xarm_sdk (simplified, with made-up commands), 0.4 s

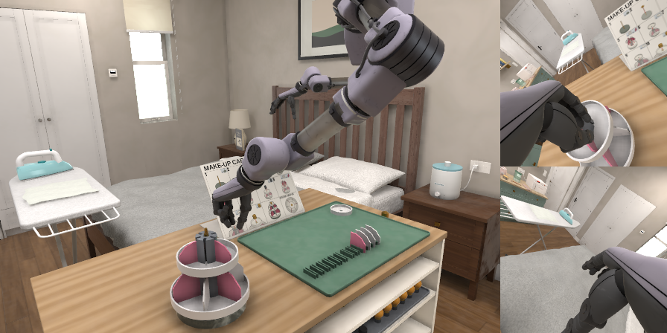R 439 -412 404, 19 2 -98, 98 -7 19, 96, tips 15 -12 123, 26 105 124, 5 106 125, -16 106 122, -40 102 103. L 289 467 243, 4 -2 -100, -96 27 -5, 13, tips 15 -33 124, 22 -61 126, 5 -61 126, -11 -40 66, -27 -38 59. Base. Camera -64 1176 603, 38 -89 -26, -92 -39 -4
right.set_servo_cartesian([438.9, -411.6, 403.8, 169.2, -1.7, 86.1])
right.set_gripper_position(850)
right.move_thumb(15.0, -12.1, 123.1)
right.move_index(25.9, 105.4, 124.4)
right.move_middle(5.0, 106.3, 125.3)
right.move_ring(-16.1, 106.2, 121.7)
right.move_little(-39.7, 102.0, 103.2)
left.set_servo_cartesian([288.8, 466.9, 242.7, -177.4, -0.5, -105.4])
left.set_gripper_position(111)
left.move_thumb(14.6, -33.1, 124.5)
left.move_index(21.6, -60.8, 125.9)
left.move_middle(5.0, -60.5, 125.8)
left.move_ring(-11.3, -40.2, 66.0)
left.move_little(-27.1, -37.6, 59.1)
base.move(0.0, 0.0, 0.0)

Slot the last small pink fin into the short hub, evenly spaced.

right.set_servo_cartesian([438.8, -411.9, 403.7, 169.3, -1.6, 86.2])
right.move_thumb(15.0, -12.0, 123.1)
left.set_servo_cartesian([217.4, 424.2, 208.8, -178.1, -0.3, -81.6])
left.move_thumb(14.6, -32.5, 124.5)
left.move_index(22.1, -61.3, 126.0)
left.move_middle(5.0, -60.6, 125.8)
left.move_ring(-11.3, -40.2, 66.1)
left.move_little(-27.3, -37.5, 58.7)
base.move(-0.1, 0.0, 0.0)
